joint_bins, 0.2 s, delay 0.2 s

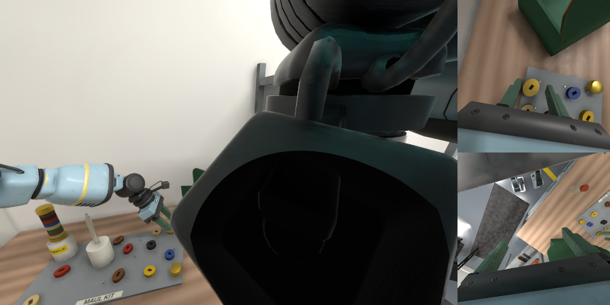R joints 144 9 -68 102 -55 107 -75, 299 13 373, 0 0 -100, 0 100 0, 110. L joints -32 119 29 85 142 -43 115, 553 424 59, 27 -42 -86, -83 -56 1, 49. Torso joints 416. Base. Camera 196 34 524, 88 34 -34, 36 -93 0

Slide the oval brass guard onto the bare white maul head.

128 128 128 128 128 128 128 255 128 128 128 128 128 128 129 114 128 128 128 128
